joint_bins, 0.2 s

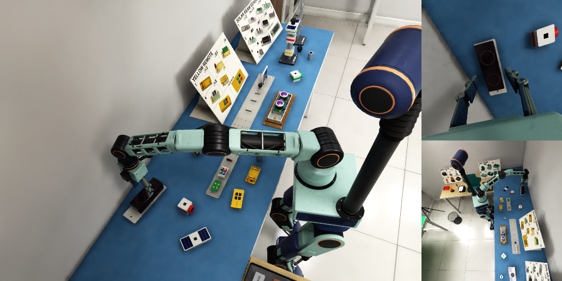R joints -17 70 -27 43 27 71 112, 711 89 901, 0 0 -100, -91 41 0, 72. Torso joints 397. Base. Camera 208 700 2036, 18 -61 -77, -98 -19 -8

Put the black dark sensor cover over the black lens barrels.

128 131 128 126 128 128 130 133 128 128 128 128
